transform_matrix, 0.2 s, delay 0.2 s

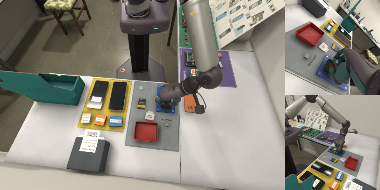R 585 97 29, 0 0 -100, -17 -99 0, 8, tips 18 30 107, 18 62 108, 6 44 67, -10 41 60, -21 41 54. Base. Camera 827 -23 609, -46 2 -89, 7 100 -1
matrix: 0.985 -0.172 -0.001 0.585 -0.172 -0.985 0.001 0.097 -0.002 0.000 -1.000 0.029; gripper: 0.008; thumb: 0.018 0.030 0.107; index: 0.018 0.062 0.108; middle: 0.006 0.044 0.067; ring: -0.010 0.041 0.060; little: -0.021 0.041 0.054
base: 0.000 0.000 0.000

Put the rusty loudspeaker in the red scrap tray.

matrix: 0.999 0.049 -0.004 0.628 0.049 -0.999 0.000 0.058 -0.004 0.000 -1.000 0.053; gripper: 0.004; thumb: 0.018 0.032 0.105; index: 0.019 0.058 0.106; middle: 0.006 0.044 0.066; little: -0.021 0.041 0.053
